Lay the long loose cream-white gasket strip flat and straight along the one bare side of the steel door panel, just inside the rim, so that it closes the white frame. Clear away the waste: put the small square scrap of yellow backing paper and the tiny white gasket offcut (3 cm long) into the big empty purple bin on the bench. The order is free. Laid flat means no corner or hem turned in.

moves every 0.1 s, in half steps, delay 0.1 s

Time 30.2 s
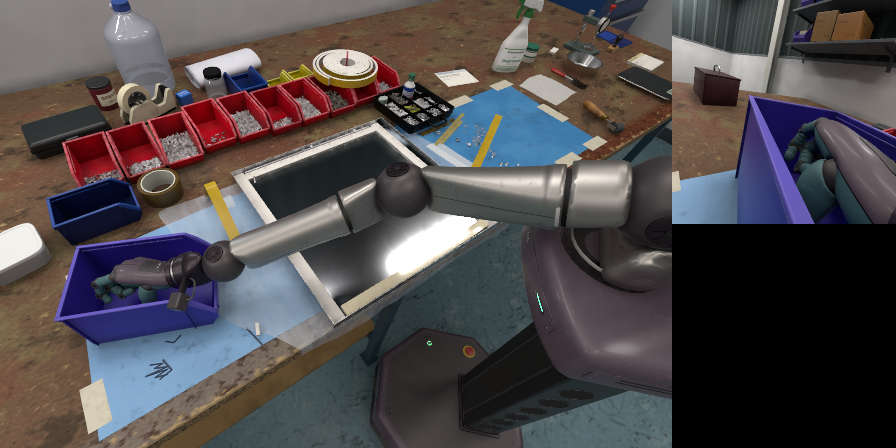C551 R403659321443575465418450526011t517528606i518565608m506543574r490540566l479539560e536608358

R503416500t500501500i500499500m500501500r500501500l500500499
R504396499499500498500t500502499i500497499m500500499r500500499l500501499
R517388502490502493500t500499501i500501501m500500502r500500502l500500501
R534392502478506484500
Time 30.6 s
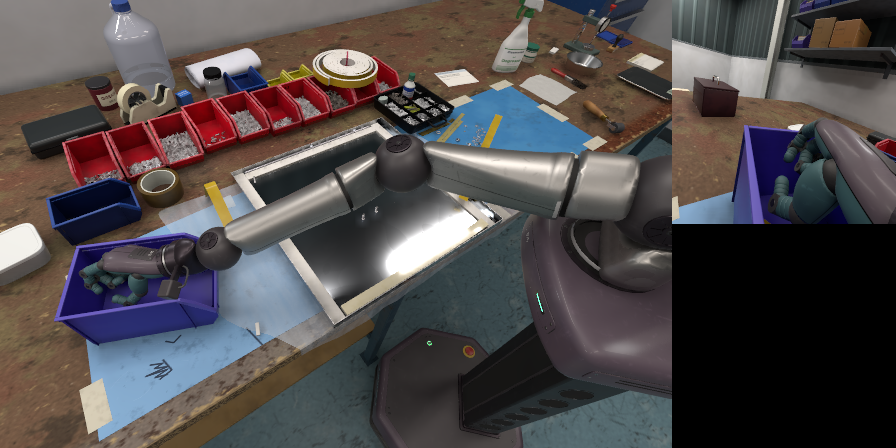C551 R403644320444575465417451527008t517530606i518563607m507543573r490540565l479539558e533593365

R556416505459512473500
R575442503444516467500
R596466504433520466500
R612480502430520468500e562468581
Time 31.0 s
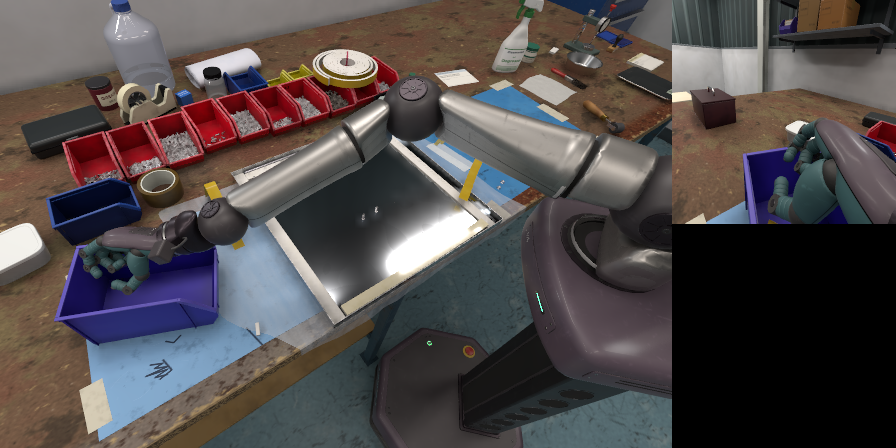C551 R413633320451571449414472544010t517529606i518564608m507543574r490540566l478539559e536573373

R630492498436512473500e578500591
R640500496451502479500e588516591
R645514492472484486500e589506583
R644526490491470489500
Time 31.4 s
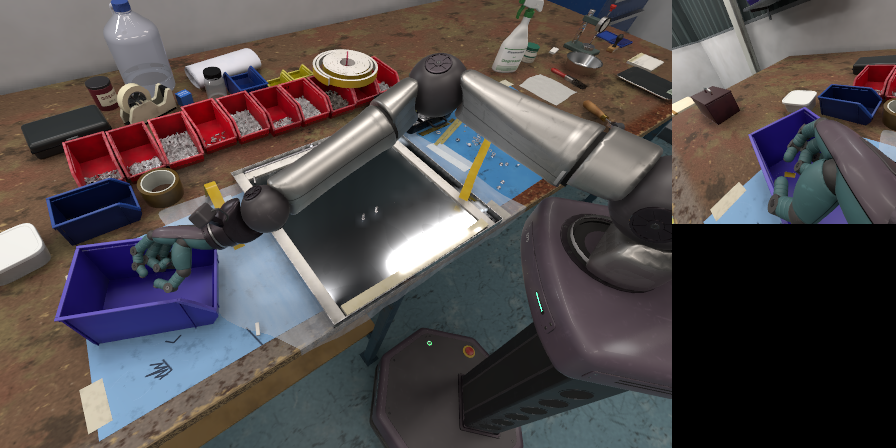C551 R434632319457560432414497552010t517529607i518564608m507543574r490540566l478539559e550574388

R637546488511452489500
R627562488529442488500
R614574488543434487500
R601582488550430489500
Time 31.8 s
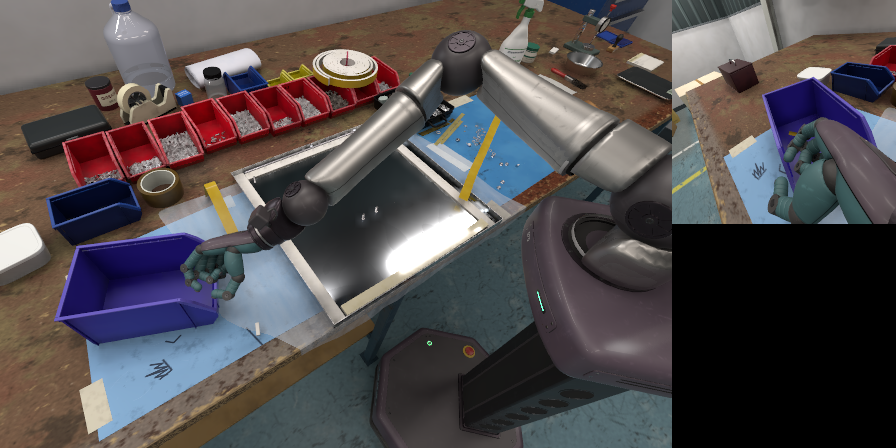C551 R455641317480569430404499527010t517529607i518564608m507543574r490540566l478539559e555563391

R591584488555428493500
R580584489556430497500
R568574490552438503500
R557562492544448504500
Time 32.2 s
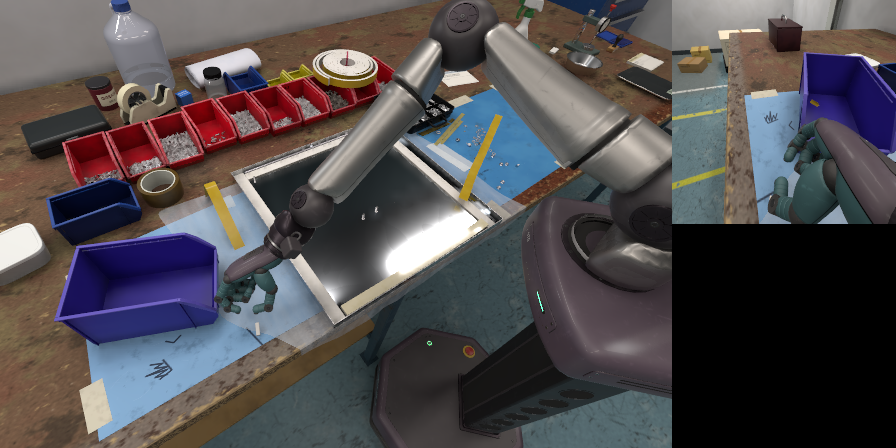C551 R470655316505587451401499489010t517529607i518564608m507543574r490540566l478539559e548552383

R538540494529466505500
R522522496
hold
hold
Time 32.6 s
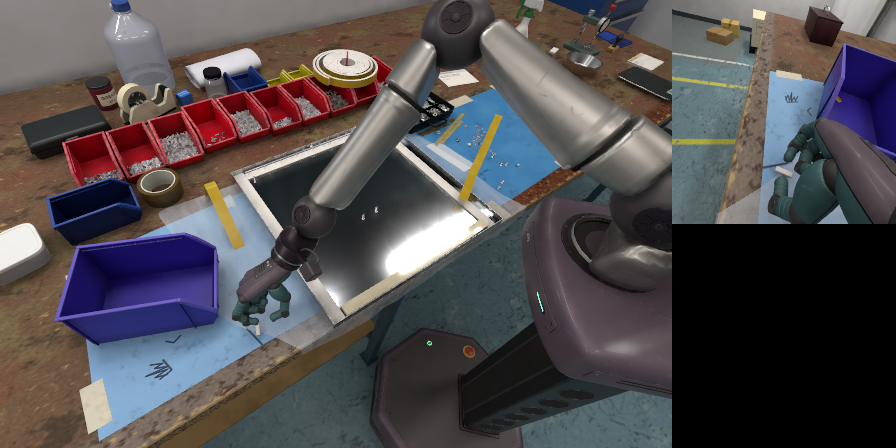C551 R474661315509593463403500475010t517529607i518564608m507543574r490540566l478539559e545550379

hold
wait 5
R490516500
R479532499
R472546499
